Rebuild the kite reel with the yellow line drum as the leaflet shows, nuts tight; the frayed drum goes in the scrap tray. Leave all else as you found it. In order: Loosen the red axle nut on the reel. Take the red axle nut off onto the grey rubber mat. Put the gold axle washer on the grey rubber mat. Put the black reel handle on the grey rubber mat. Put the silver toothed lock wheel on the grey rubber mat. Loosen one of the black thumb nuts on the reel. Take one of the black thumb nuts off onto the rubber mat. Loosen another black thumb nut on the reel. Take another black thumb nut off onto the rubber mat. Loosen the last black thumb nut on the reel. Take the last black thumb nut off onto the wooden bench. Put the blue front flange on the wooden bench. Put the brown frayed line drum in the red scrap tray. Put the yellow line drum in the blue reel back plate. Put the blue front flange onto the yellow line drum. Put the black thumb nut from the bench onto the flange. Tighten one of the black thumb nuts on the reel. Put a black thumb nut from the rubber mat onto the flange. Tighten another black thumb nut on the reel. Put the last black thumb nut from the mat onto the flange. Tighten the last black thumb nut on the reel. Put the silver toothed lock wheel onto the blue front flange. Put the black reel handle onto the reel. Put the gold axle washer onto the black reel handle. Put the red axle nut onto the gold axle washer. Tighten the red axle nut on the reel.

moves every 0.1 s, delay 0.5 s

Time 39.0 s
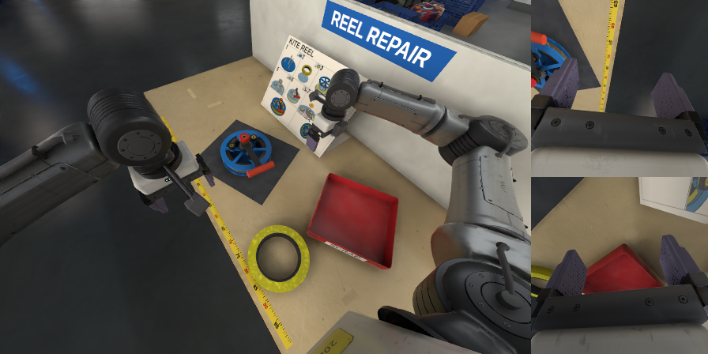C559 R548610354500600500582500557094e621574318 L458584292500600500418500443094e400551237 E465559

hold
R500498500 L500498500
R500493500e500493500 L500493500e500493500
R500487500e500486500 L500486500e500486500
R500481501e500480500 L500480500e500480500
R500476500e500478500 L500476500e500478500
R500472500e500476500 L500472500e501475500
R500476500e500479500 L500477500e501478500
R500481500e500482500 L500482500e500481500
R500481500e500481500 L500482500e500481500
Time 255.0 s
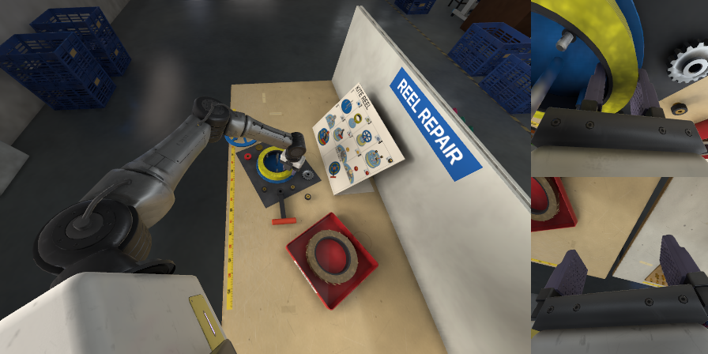C560 R599597201500600500561500421094e593559120 L529678359500600500585500447032e459592349 E552560

hold
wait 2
L500498500
L500490500
L500479500
L500470501
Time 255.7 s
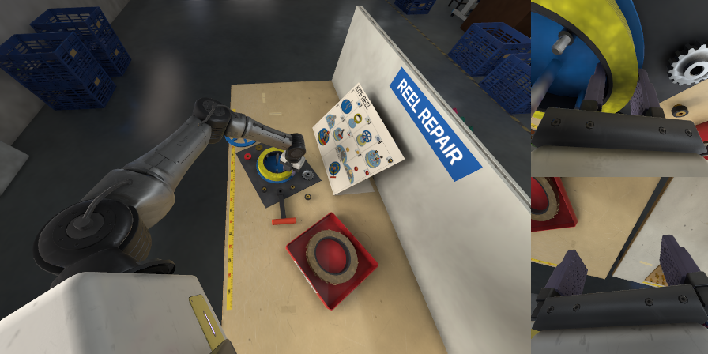C560 R599597201500600500561500421094e593559120 L530679359500600500585500447038e459592349 E552560

L499464501
L498456502e490475507
L493454507500497500500
L480468520500491500500
L467485530499486501500
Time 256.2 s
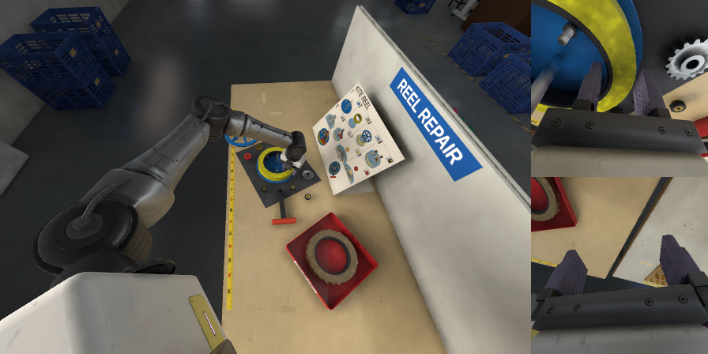C560 R599597201500600500561500421094e593559120 L529673359500600500585500447042e457589350 E552560

L461497536499483501500
L461502537500483500500
L462507537500483500500
L462511537500483500500e480500499
L462516536500484500500
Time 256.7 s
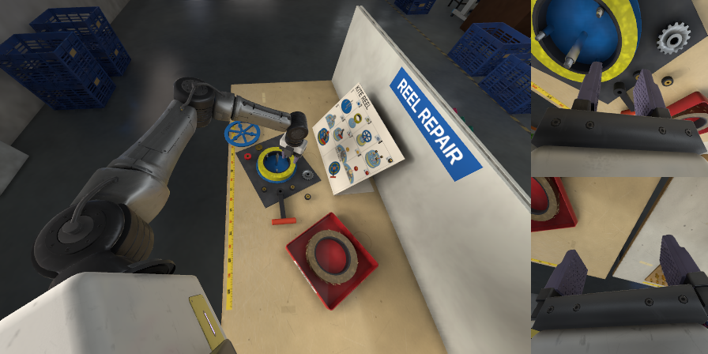C560 R599597201500600500561500421094e593559120 L524654364500600501589500454042e446579353 E552560

L464520535500485500500
L464523534500485500500
L465523533501484500500
L465523533501484500500
L465523533500485500500
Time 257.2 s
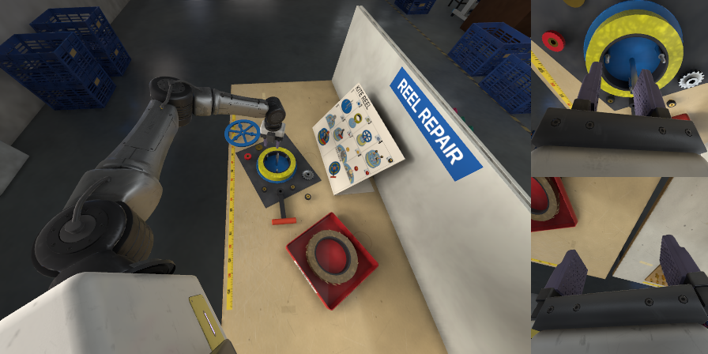C560 R599597201500600500561500421094e593559120 L504657384500600500599500483042e434579353 E552560

L466522533500486500500
L468521530501486500500e512515499
L476517523501489500500
L484513516501493500500
L493507507
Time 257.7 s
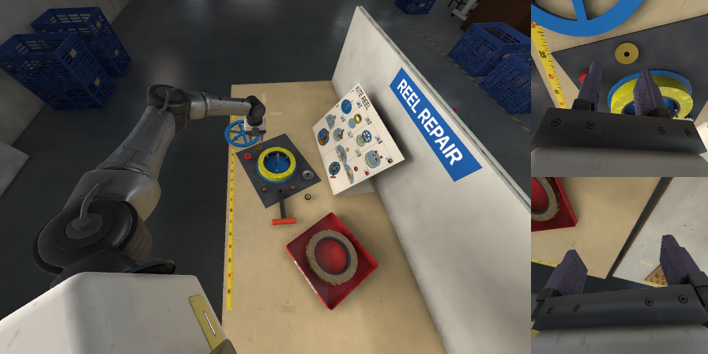C560 R599597201500600500561500421094e593559120 L487668400500600500600500509042e432585352 E552560

hold
L500500501
hold
hold
L500506498500499501492
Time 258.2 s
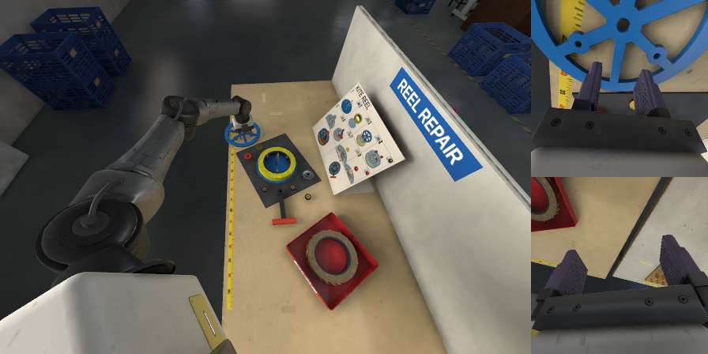C560 R599597201500600500561500421094e593559120 L473677413501600500596500529042e437593350 E552560

L500512498
L500515498
L501513500
L500508500
hold
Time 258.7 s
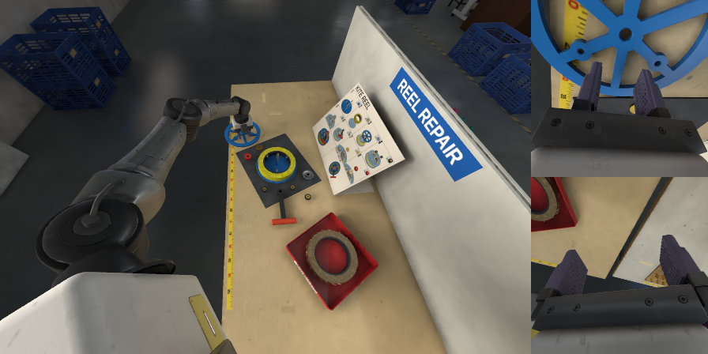C560 R599597201500600500561500421094e593559120 L472678414500600500595500530042e438594350 E552560

L499499501500500500500
hold
L500500500
L500500499500500500466
hold
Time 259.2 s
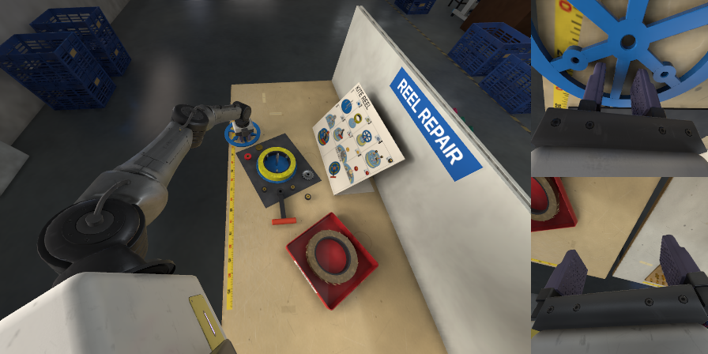C560 R599597201500600500561500421094e593559120 L472684413500600500595500531034e441598349 E552560

L500500501
hold
hold
hold
hold
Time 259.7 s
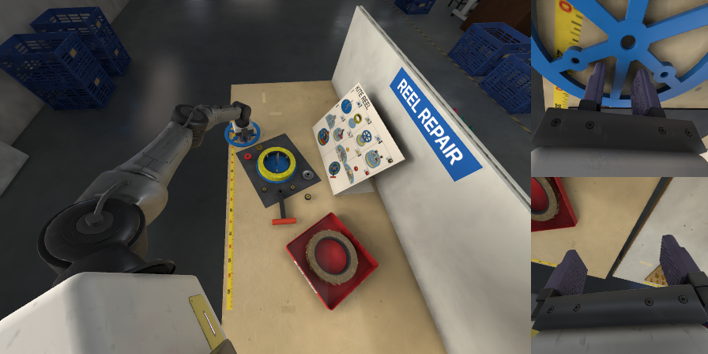C560 R599597201500600500561500421094e593559120 L472684413500600500595500531034e441598349 E552560

hold
hold
hold
L502490498
L506480495500498500500
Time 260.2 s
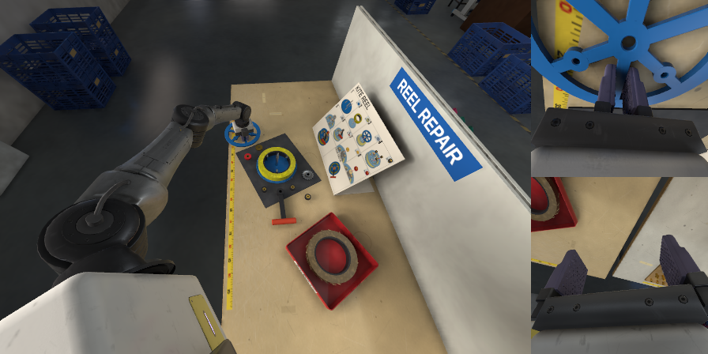C560 R599597201500600500561500421094e593559120 L472684413500600500595500531013e442598349 E552560

L514472487500494500500
L523472478500491500500
L530473471500489500500e486475505
L532475468499488500500e493479504
L533475468499487500500e497483503
L533475469500487500500e499486502
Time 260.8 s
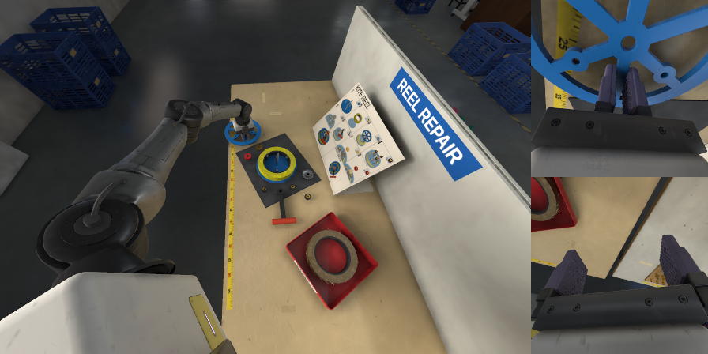C560 R599597201500600500561500421094e593559120 L474679412499600500594500533012e438594350 E552560

L533475469500488500500e502488502
L534476468500488500500e506490502
L535479467500487500500e510492502
L535483467500487500500e515494502
L536488466499486500500e518496501
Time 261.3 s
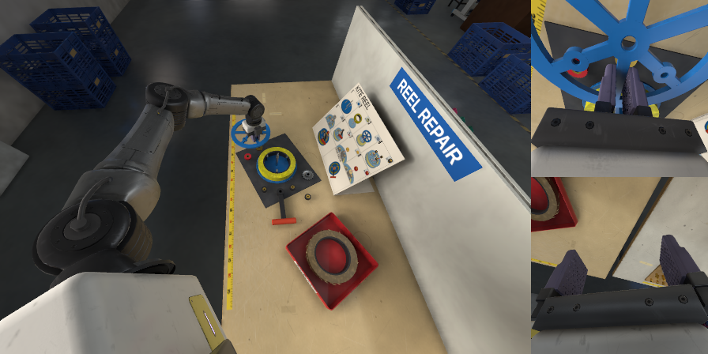C560 R599597201500600500561500421094e593559120 L491664395499600500584500554012e431582352 E552560

L537491465499486500500e523498501
L536495466500487500500e523501500
L533498468500488500500e523503499
L524503476500490500500e520502499
L516507485500494500500
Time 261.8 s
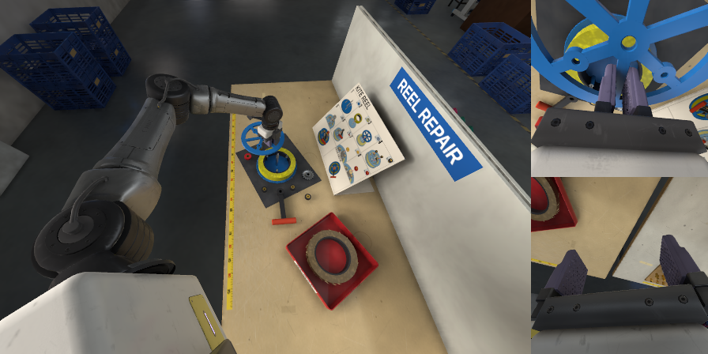C560 R599597201500600500561500421094e593559120 L509654378500600500569500572012e437577353 E552560

L507505493500497500500
hold
hold
hold
L500501500
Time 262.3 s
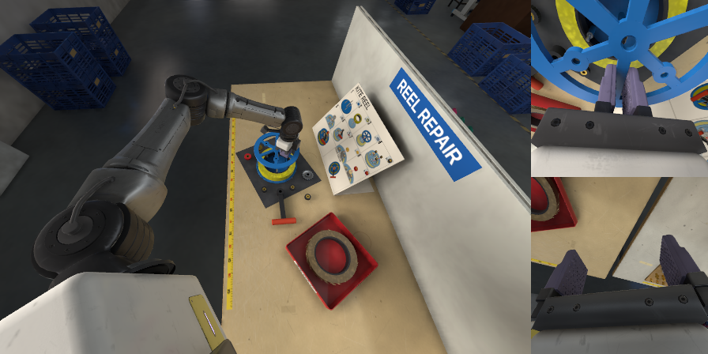C560 R599597201500600500561500421094e593560120 L523655364500600500554500584012e448579353 E552560

L500503500
L500505500
L499506501
L499506501
L500505501
L500505500
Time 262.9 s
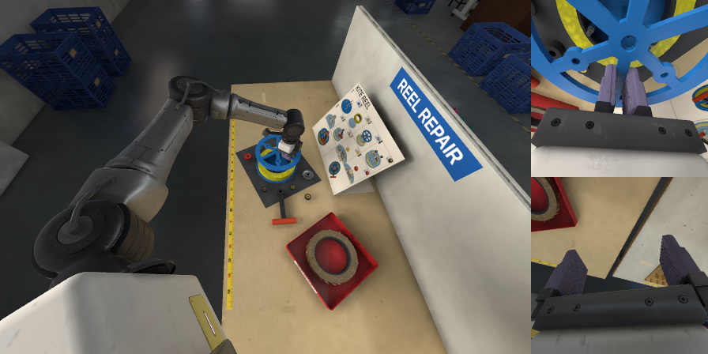C560 R599597201500600500561500421094e593559120 L524655363500600500553500585012e449579353 E552560

L500505500
L500505500
L500505500
L500506500
L500506500
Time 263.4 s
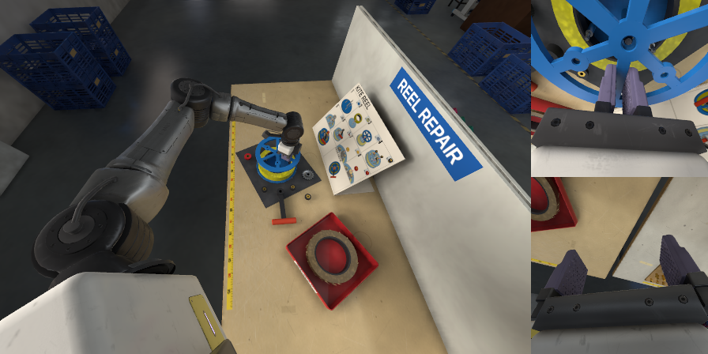C560 R599597201500600500561500421094e593559120 L524658363500600500553500585012e449580353 E552560

L500505500
L500505500
L500505500
L500506500
L500506500
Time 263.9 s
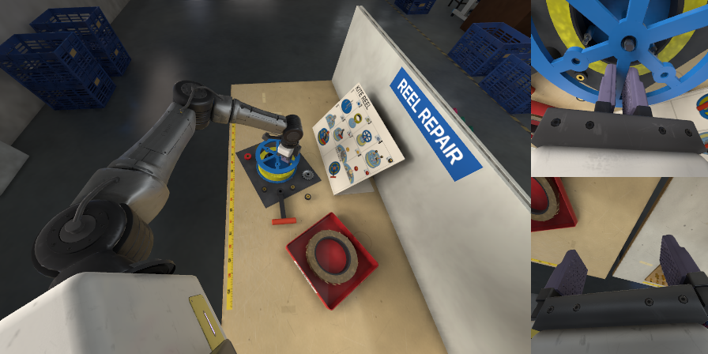C560 R599597201500600500561500421094e593559120 L524661363500600500553500585012e450582352 E552560

L500505500
L500505500
L500505500
L500505500
L500505501
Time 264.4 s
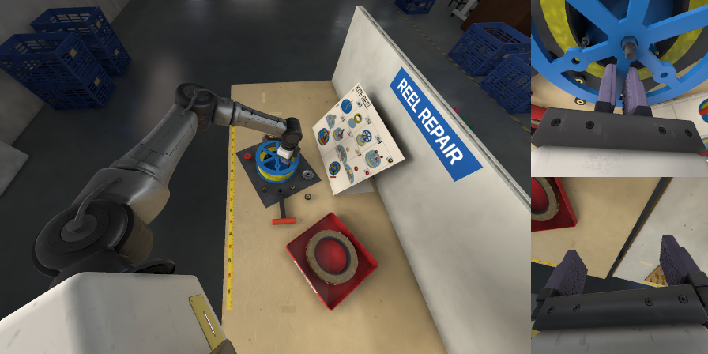C560 R599597201500600500561500421094e593559120 L524664363500600500553500585012e450583352 E552560

L500506500
L500506500
L500505500
L500505500
L500505500
